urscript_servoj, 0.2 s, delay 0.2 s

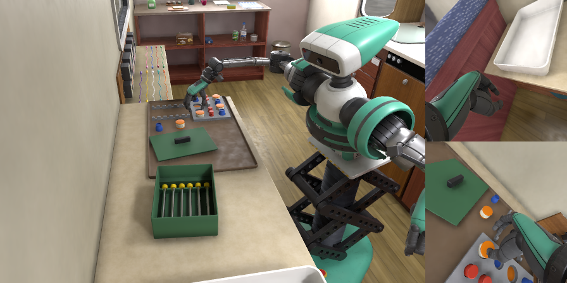R joints 121 107 -103 110 84 -57 5, 460 -500 65, 0 0 -100, 100 -1 0, 45, tips 15 17 125, 24 77 125, 7 77 125, -10 40 65, -22 39 59. L joints -30 57 89 126 67 -105 30, 307 549 205, 0 0 -100, -78 -63 0, 4, tips 15 -33 124, 16 -61 125, 6 -43 74, -10 -40 66, -21 -39 60. Torso joints 154. Base. Camera 870 850 779, -29 -79 -54, -94 34 0
servoj([2.1070, 1.8639, -1.8037, 1.9272, 1.4581, -0.9950, 0.0917]) # right
rq_move(136) # right
set_thumb([0.015, 0.017, 0.125]) # right
set_index([0.024, 0.077, 0.125]) # right
set_middle([0.007, 0.077, 0.125]) # right
set_ring([-0.010, 0.040, 0.065]) # right
set_little([-0.022, 0.039, 0.059]) # right
servoj([-0.5154, 0.9924, 1.5590, 2.1991, 1.1764, -1.8346, 0.5177]) # left
rq_move(243) # left
set_thumb([0.015, -0.033, 0.124]) # left
set_index([0.016, -0.061, 0.125]) # left
set_middle([0.006, -0.043, 0.074]) # left
set_ring([-0.010, -0.040, 0.066]) # left
set_little([-0.021, -0.039, 0.060]) # left
set_torso([0.154])
set_base([0.000, 0.000, 0.0000])

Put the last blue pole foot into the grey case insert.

servoj([2.0508, 1.5153, -1.7869, 1.6535, 1.4822, -0.9461, 0.1765]) # right
rq_move(155) # right
set_thumb([0.015, 0.020, 0.125]) # right
set_index([0.024, 0.073, 0.125]) # right
set_middle([0.007, 0.073, 0.125]) # right
set_ring([-0.010, 0.040, 0.067]) # right
set_little([-0.021, 0.039, 0.059]) # right
rq_move(244) # left
